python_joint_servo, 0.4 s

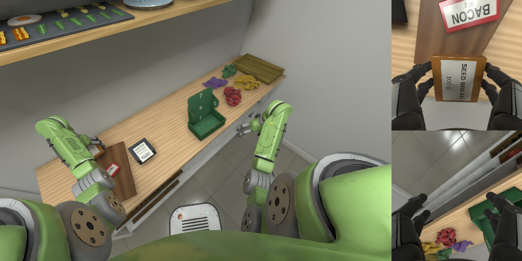R joints 30 -11 55 73 140 137 13, 487 -375 1018, 24 8 -97, 0 100 8, 110, tips 18 -63 147, 18 63 147, -18 63 147, -18 -63 147. L joints 39 24 21 64 131 133 42, 498 531 982, 5 4 -100, -64 76 0, 91, tips 19 56 148, 18 -50 147, -18 -51 148, -18 55 147. Torso joints 826. Base. Camera 103 -5 1661, 56 -8 -83, -13 -99 0
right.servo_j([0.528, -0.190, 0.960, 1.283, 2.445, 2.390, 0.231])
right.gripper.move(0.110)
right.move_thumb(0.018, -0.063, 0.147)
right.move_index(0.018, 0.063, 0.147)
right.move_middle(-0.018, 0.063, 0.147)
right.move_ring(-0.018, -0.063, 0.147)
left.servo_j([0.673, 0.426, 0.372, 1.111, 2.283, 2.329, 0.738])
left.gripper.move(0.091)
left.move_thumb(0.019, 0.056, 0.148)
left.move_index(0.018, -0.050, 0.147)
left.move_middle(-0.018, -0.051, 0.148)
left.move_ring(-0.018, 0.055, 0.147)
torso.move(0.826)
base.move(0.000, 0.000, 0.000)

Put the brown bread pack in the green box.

right.servo_j([0.535, -0.173, 0.948, 1.267, 2.454, 2.382, 0.230])
right.gripper.move(0.109)
right.move_index(0.018, 0.062, 0.147)
right.move_ring(-0.018, -0.062, 0.147)
left.servo_j([0.663, 0.422, 0.376, 1.115, 2.274, 2.335, 0.742])
left.gripper.move(0.076)
left.move_thumb(0.019, 0.053, 0.149)
left.move_index(0.018, -0.041, 0.147)
left.move_middle(-0.018, -0.042, 0.148)
left.move_ring(-0.018, 0.041, 0.148)
base.move(0.036, -0.056, 0.060)
